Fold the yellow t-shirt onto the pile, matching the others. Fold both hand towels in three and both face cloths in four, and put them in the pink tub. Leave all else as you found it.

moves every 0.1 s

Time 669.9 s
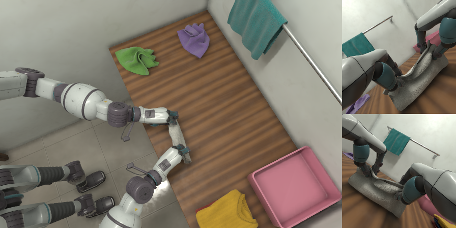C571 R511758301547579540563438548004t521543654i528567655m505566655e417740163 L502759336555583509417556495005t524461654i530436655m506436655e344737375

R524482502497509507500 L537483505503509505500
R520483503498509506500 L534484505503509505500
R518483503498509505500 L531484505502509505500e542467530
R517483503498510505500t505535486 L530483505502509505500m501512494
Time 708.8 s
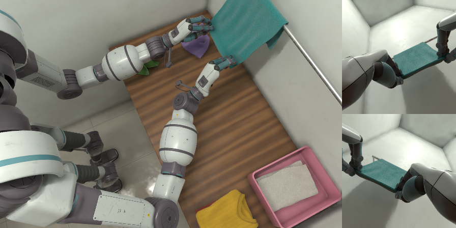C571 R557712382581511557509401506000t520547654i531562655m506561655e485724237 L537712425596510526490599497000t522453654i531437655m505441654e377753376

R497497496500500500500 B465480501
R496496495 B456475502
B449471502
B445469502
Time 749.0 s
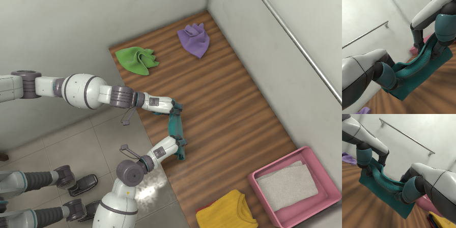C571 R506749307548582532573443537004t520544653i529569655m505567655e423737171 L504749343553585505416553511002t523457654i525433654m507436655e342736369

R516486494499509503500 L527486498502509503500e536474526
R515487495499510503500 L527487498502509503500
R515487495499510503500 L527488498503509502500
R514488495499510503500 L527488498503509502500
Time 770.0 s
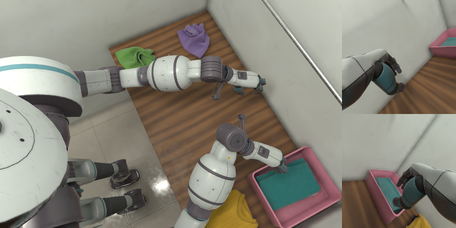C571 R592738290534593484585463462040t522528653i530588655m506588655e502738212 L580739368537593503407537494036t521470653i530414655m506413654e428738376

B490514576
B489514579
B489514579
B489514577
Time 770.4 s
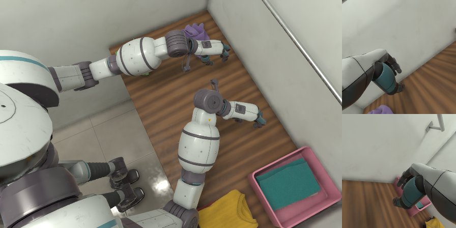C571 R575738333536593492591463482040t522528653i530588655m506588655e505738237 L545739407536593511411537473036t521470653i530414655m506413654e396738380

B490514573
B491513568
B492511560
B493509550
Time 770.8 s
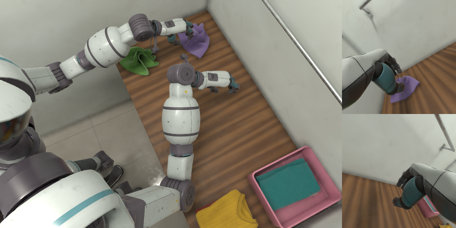C571 R552738367537593499593463501040t522528653i530588655m506588655e503738259 L508739434533593518419538456036t521470653i530414655m506413654e367738377

B495507538
B497505526
B498502514
hold
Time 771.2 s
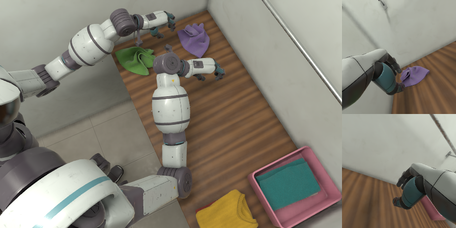C571 R541738380537593503592463509040t522528653i530588655m506588655e501738268 L491739442532593521423538449036t521470653i530414655m506413654e356738374

hold
hold
hold
hold
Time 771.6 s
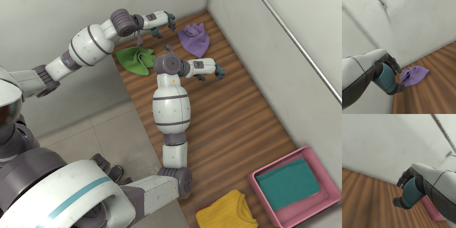C571 R541738379537593503592463508040t522528653i530588655m506588655e501738267 L492739442531593521422537449036t521470653i530414655m506413654e356738374

R498505510499495501500 L503505504499500501500
R498510519498490503500 L507509508498501503500
R498513523497488504500 L509512511498501504500
R498513525498487504500 L509513512498501504500
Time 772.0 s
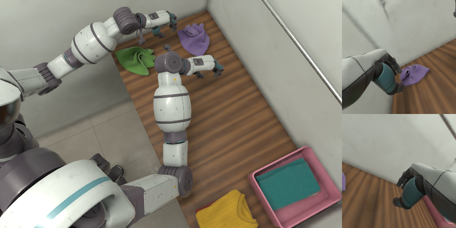C571 R540741386534594504592466520040t522528653i530588655m506588655e502738269 L493742445528594519421534449036t521470653i530414655m506413654e359736376

R496514526498486504500 L509514511497500504500
R496514526498486505500 L509512511497500504500
R496514528498485505500e508493507 L510512512498501504500
R496515529498485505500 L510514512498501505500
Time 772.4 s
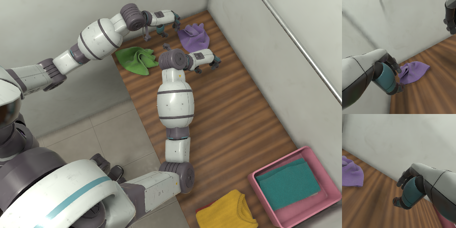C571 R539747395527596506589472536040t522528653i530588655m506588655e504735272 L497747449523596515419528448036t521470653i530414655m506413654e365734380

R496516530497484505500 L511515513497501505500
R496516531497484505500 L511516513497501505500
R496515531498484506500 L511514514497501504500
R496517531498484506500 L510515513497501504500
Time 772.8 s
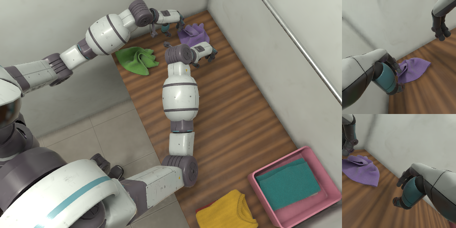C571 R536754410518598506579482559040t522528653i530588655m506588655e506732278 L502754455516598510416519449036t521470653i530414655m506413654e373731385

R496516530498484505500 L510514513497500505500
R496515530498484505500 L510514513498500505500
R496515529498485505500e508486517 L511514512498501504500
R497514528498485505500 L509514512498501504500
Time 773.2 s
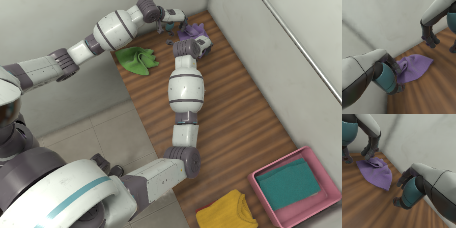C571 R534761422510599504564490576040t522528653i530588655m506588655e509727286 L506761460509599506415511449036t521470653i530414655m506413654e381727388

R497513527499486505500 L509512512498500504500
R497513526499487505500 L509512511498500504500
R497513524498488505500 L509512510498501503500
R497511522498488504500 L507510510498501503500
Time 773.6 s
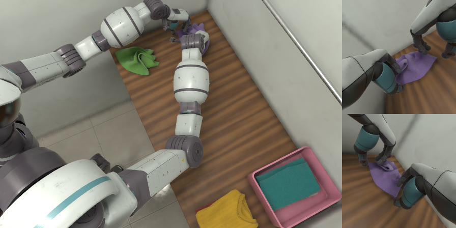C571 R533767433503600502549497587040t522528653i530588655m506588655e510721295 L509766464504600502414504449036t521470653i530414655m506413654e389723391

R498506514 L504506506
R499503505501497501500
R500500500 L500500499
hold
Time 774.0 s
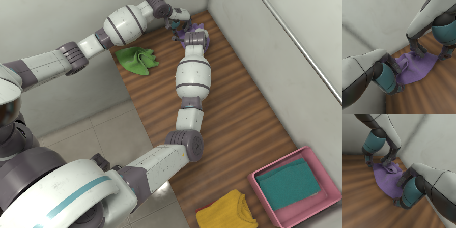C571 R532768437501600502543498590040t522528653i530588655m506588655e510719298 L510768466502600501414502450036t521470653i530414655m506413654e392722392

hold
hold
R500501501
R500501500 L501501500
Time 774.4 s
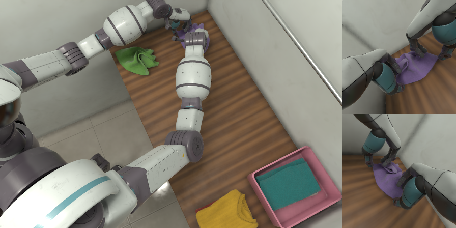C571 R532769437501600502543498590040t522528653i530588655m506588655e510719298 L510768466502600501414502450036t521470653i530414655m506413654e391722392

R500501500
L500501500
hold
hold
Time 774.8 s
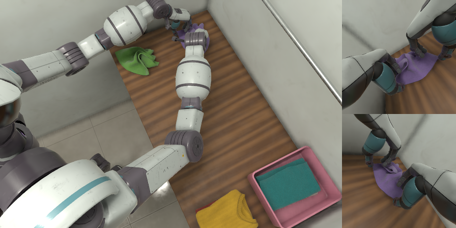C571 R532769437501600502543498590040t522528653i530588655m506588655e510719298 L510768466502600501414502450036t521470653i530414655m506413654e392722392

R501505501502500499500 L501506501500500499500
R501511502504501498500 L502512502501500498500
R501515502504501498500 L502516502502500498500
R501513502505501498500 L502515503502500497500
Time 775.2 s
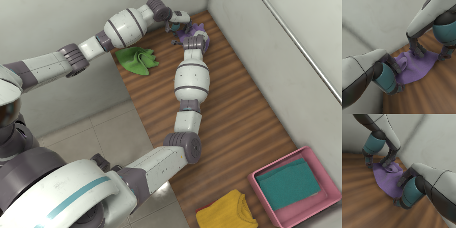C571 R533773437503600506544494590040t522528653i530588655m506588655e508721296 L511772467504600502414504450036t521470653i530414655m506413654e392723390

R501512502505501497500 L502514503502500497500
R500514501505501497500 L501515502501500497500
R500510502 L501511501501500498500
R501508500 L500508501
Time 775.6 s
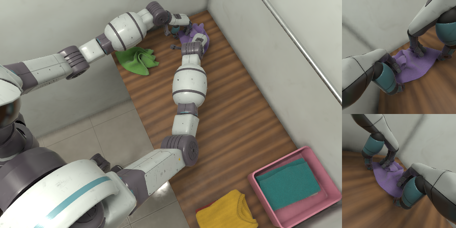C571 R533778439506599512545487588040t522528653i530588655m506588655e506724295 L512778468507600504414508450036t521470653i530414655m506413654e392724389

R500507500 L501506500
R500507500 L500506500
Lm500500501
L500506500
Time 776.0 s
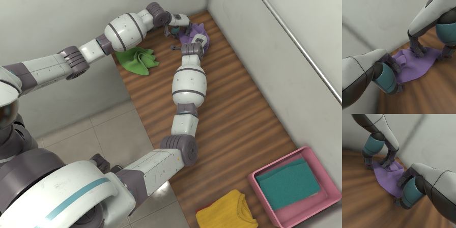C571 R533779438506599512545487589039t521528653i530588655m506588655e505723295 L512779468508600504414509450036t521470653i530414655m506413655e392724389

Rt500499500
Lm500501500
Rt500501500i500498500m500498500 Lt501499501i500502500m500503500
R501505502501500499500t500504501i500494500m500495500 L502506501t501496500i500505500m500506499
R502505503502500499500m500495500 Lm500506500
R503505503502500499500i500494500m500495500 L503506502501500499500t500495500i500505500m500505500
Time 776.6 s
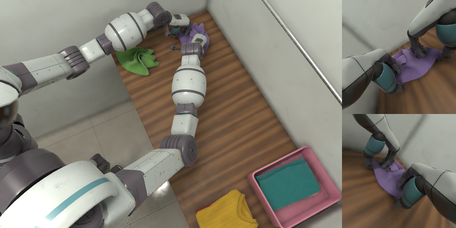C571 R533778439506599512544486589036t520528653i530585655m506585655e505724295 L512779468507600504414508450032t521470653i530417655m506417654e393724389

R503506503502500499500t501507500i500494500m500495500 L504506502501500498500i500505500m500505500
R503506504503500499500t501508499i500494500m500495500 L504506503501500498500t501495500i500505500m500505500
R503506504503500498500t501508499i500494500m500495500 L504506503501500498500t501493500i500505500m500505500
R503506504503500498500t501507500i500494500m500494500 L504507503501500498500t501492500i500505500m500505500
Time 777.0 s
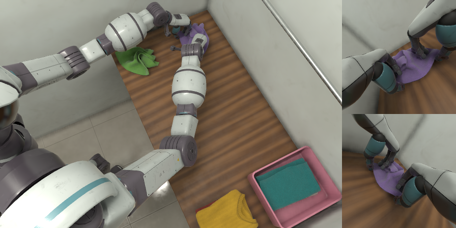C571 R533778439507599515544484588025t521533654i530577655m506579655e505724295 L513778468508600505414510450025t521469654i530423655m506424655e393724389

R503506504503500498500i500494500m500494500 L504507502501500498500t500492500i500505500m500505500
R503506503504500498500t500505500i500494500m500494500 L504507502502500497500t500491499i500505500m500505500
R503506503504500498500t500507500i500494500m500494500 Lt500490499i500505500m500505500
R503506503t500507499i500493499m500494499 L504507502501500498500t501491499i500506500m500506500
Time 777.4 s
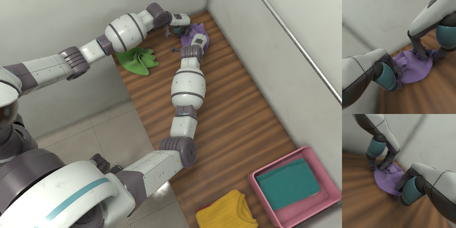C571 R534778440509598519544478587011t521539654i530570655m506572655e504725293 L514778469511599506414513450011t521461654i530430655m506430655e393725388

R503506504502500499500t500506499i500493499m500494499 L504507503t501493500i500506500m500506500
R503505504t500507499i500493499m500494499 L504506503t501494500i500506500m500506500
R503505504t500502499i500493499m500494499 L503506502t500494500i500506500m500506500
Rm500494500 L503506502t500492499i500505499
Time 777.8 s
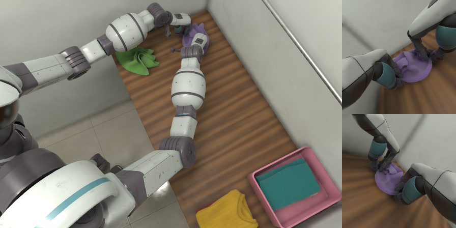C571 R535778442510597521543477587006t521540654i530565656m506567655e504725294 L515778469512599507414514450000t521457654i530435656m506437655e394724388

R502505503t500503499i500498499m500493499 L503506502t500491499
R502505502t500510498i500494498m500497498 Lt501489497i500507498m500503498
Rt502523494i499487495m501495496 Lt502477492i499515494m501506496
Rt503533488i498479491m501491494 Lt504466486i498522490m501510494
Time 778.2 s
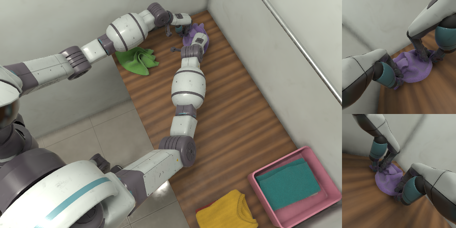C571 R535778442510597521543477587004t522541654i530563655m505566655e504725294 L515778470512599507414514450000t521455655i530437655m506440654e394724388

Rt504536486i498477489m501489494 Lt504463484i498524489m501510494
Rm501488494
hold
hold
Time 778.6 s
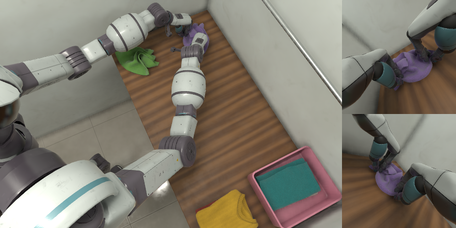C571 R535778442510597521543476587002t521542654i531563655m506566655e504725294 L516779470512599507414514450000t521454654i530437655m505441653e394724388

hold
R501494499501501499500e504500496 L499495499501501498500
R501484497 L498484498503501495500
R501476495502501499500 L497475497504501494500
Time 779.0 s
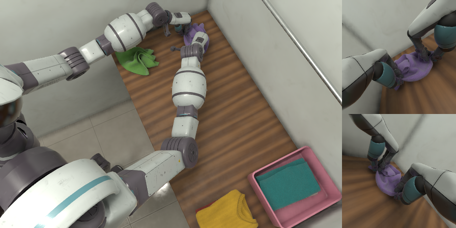C571 R536774442511597522544475586002t521542654i531563655m506566655e506725293 L515774470517598509415519451000t520454654i530437655m505441653e391725388

R499474494503501499500 L497474495503502494500
R498476491503500498500 L496476493503502494500
R500477491503500498500 L496477493503501494500
R501476491503501498500 L497477492503501494500
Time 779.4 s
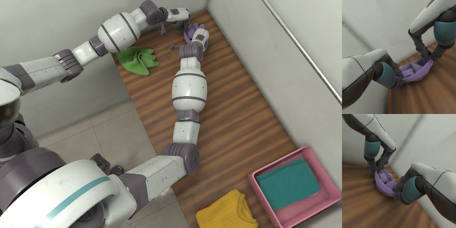C571 R536764439514595526544470585002t521542654i531563655m506566655e508726288 L514764467524596513416528454000t520454654i530437655m505441653e385728387

R500476491504501498500 L498476491503501494500
R500476489505500498500i498477489 L497477489503500494500
R500477486505500498500 L497476488503500494500
R500476484506500497500e506505479 L497476485503500493500
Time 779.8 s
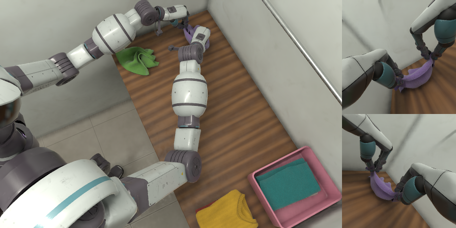C571 R536752434518593534543462582002t521543654i530563655m506567656e509729281 L513752463534592519419538456000t520454654i530437655m505441653e379730384

R501476482507500496500 L498476482503499493500
R501478479507499496500 L497478478503498493500
R502478478507499497500 L498477476503498493500
R502477477507499497500 L498477475504498493500
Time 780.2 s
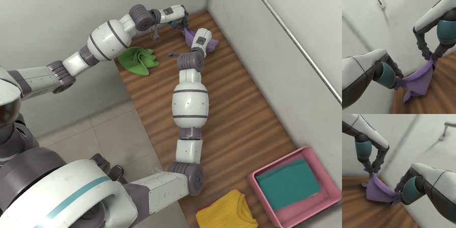C571 R537741425522587543540451578002t521543653i529563655m506567656e511731270 L513741454542587524424549456000t520453654i530437655m505441653e374736378

R502478476507498497500 L498478474504498493500
R503479475507498496500 L498478474504498493500
R503479476507499496500 L499479474504498493500
R502480476507499497500 L499479475504498494500
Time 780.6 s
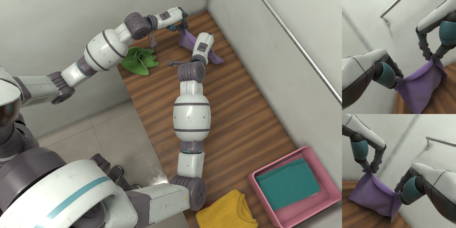C571 R538733416526582551536443574002t521543653i529563655m506567656e513733258 L512732445549582530430558457000t520453654i530437655m505441654e372742367

R502480478507499497500e505502474 L499480476504498494500
R503481479506499497500e505500476 L499480478504498494500
R503482480506499498500e502501478 L500482478503498495500
R503481481506500498500e500501479 L500481479503498495500
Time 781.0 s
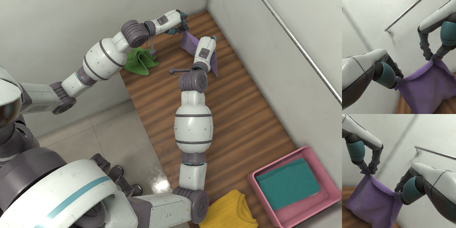C571 R539722407528575560532434568002t521543653i529564655m506567656e514734248 L512722434555575536437566459000t520453654i530437655m505441654e373746357

R502484480505500498500e501501479 L500483479503498495500e500507483
R502484481505499497500e500501480 L500484479503498495500e495504490
R503484482505499497500e500500480 L500484479503498496500e497504489
R503484482505500498500 L500484480503498496500e498504489
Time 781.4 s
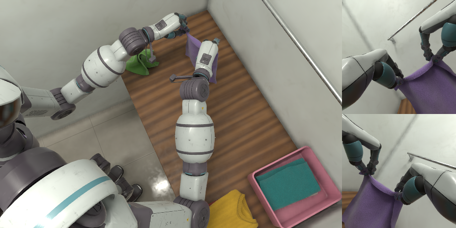C571 R540716400530570565529429564002t521543653i529564655m506567656e515734239 L512716427559570540442571460000t520453654i530437655m505441654e373749351

R503487483504500498500 L500486481503499496500e496503493
R502492489 L500493488e496501497
Le498500499
R500500501
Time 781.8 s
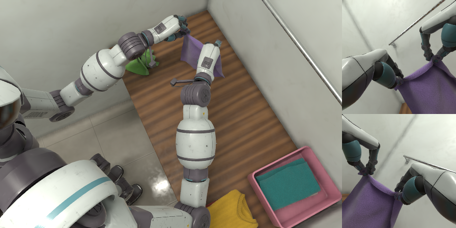C571 R540712395531567567528426561002t521544653i529564655m506567656e515733234 L512712421561567543445574461000t520453654i530437655m505441654e372749349

L500501501
R500500500501500500500
hold
hold
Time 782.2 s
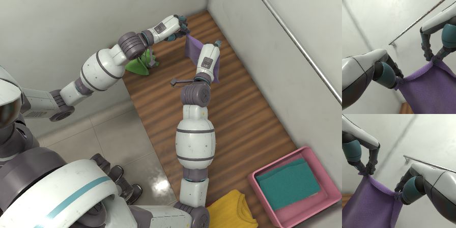C571 R540712395531567568528426561002t521544653i529564655m506567656e514734234 L512712421561567542445574461000t520453654i530437655m505441654e372749350

hold
hold
hold
hold
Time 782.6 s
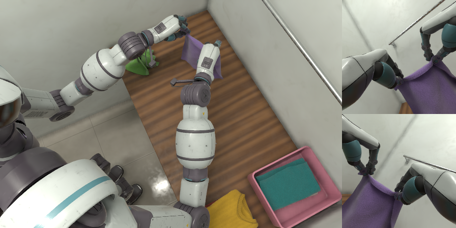C571 R540712395531567568528426561002t521544653i529564655m506567656e514734234 L512712421561567542445574461000t520453654i530437655m505441654e372749350

hold
hold
hold
hold
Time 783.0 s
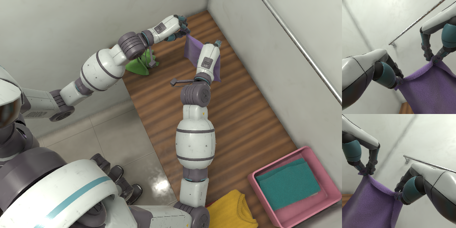C571 R540712395531567568528426561002t521544653i529564655m506567656e514734234 L512712421561567542445574461000t520453654i530437655m505441654e372749350

hold
hold
hold
hold
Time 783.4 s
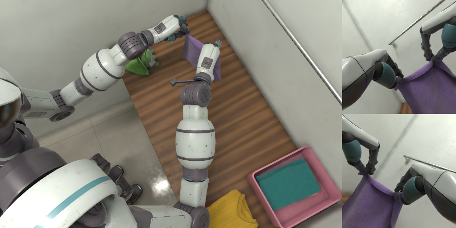C571 R540712395531567568528426561002t521544653i529564655m506567656e514734234 L512712421561567542445574461000t520453654i530437655m505441654e372749350

hold
hold
hold
hold
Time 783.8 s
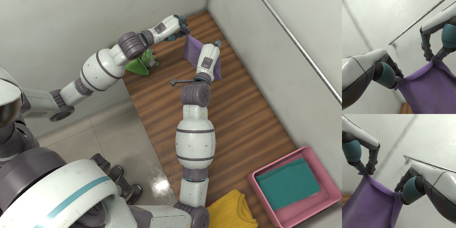C571 R540712395531567568528426561002t521544653i529564655m506567656e514734234 L512712421561567542445574461000t520453654i530437655m505441654e372749350

hold
hold
hold
hold
